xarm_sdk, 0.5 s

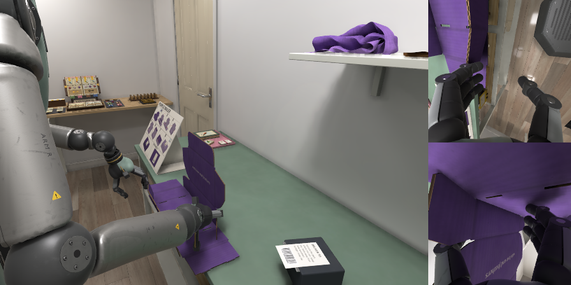R 483 -95 43, 55 63 -55, -81 57 -16, 90, tips 0 -55 145, 23 54 146, 0 52 147, -23 53 147. L 329 193 48, 37 -1 -93, -93 5 -37, 64, tips 0 44 145, 23 -37 147, 0 -38 147, -23 -38 147. Base. Camera 133 -746 591, 48 80 -36, 85 -52 -1
right.set_servo_cartesian([483.1, -95.1, 43.5, -164.2, 55.1, -112.3])
right.set_gripper_position(608)
right.move_thumb(0.0, -55.4, 145.1)
right.move_index(23.0, 53.5, 146.1)
right.move_middle(0.0, 52.5, 146.8)
right.move_ring(-23.0, 52.9, 146.8)
left.set_servo_cartesian([328.7, 193.3, 47.5, -158.5, 0.2, -92.8])
left.set_gripper_position(432)
left.move_thumb(0.0, 43.6, 145.5)
left.move_index(23.0, -37.5, 146.7)
left.move_middle(0.0, -38.2, 146.8)
left.move_ring(-23.0, -38.2, 146.8)
base.move(0.0, 0.0, 0.0)

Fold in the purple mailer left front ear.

right.set_servo_cartesian([484.4, -94.3, 31.3, -160.4, 54.4, -109.9])
right.set_gripper_position(590)
right.move_thumb(0.0, -53.3, 144.9)
right.move_index(23.0, 49.9, 148.0)
right.move_middle(0.0, 52.3, 146.7)
right.move_ring(-23.0, 53.1, 146.8)
left.set_servo_cartesian([378.3, 133.0, 66.0, -167.7, -0.2, -92.8])
left.set_gripper_position(186)
left.move_thumb(0.0, 26.8, 145.5)
left.move_index(23.0, -16.2, 146.6)
left.move_middle(0.0, -16.4, 146.8)
left.move_ring(-23.0, -16.4, 146.8)
